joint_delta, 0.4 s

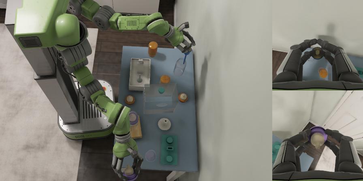R joints 61 -18 64 93 126 113 -133, 288 -668 320, 6 -74 -67, -90 -33 28, 35, tips 20 -24 145, 18 27 147, -18 26 147, -18 -27 146. L joints -37 -2 74 52 129 94 -85, 656 -95 321, 75 -10 -66, -4 -99 11, 0, tips 18 5 146, 18 -8 146, -18 -12 146, -18 13 146. Torso joints 754. Base. Camera 286 -808 1407, 6 41 -91, 99 -12 1

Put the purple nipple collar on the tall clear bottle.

R500506484511499502499485t499529487i500454475m500455475r500545476 L508491518465470498460500t500498499i500504499m500505499r500495499 T502 B500500500
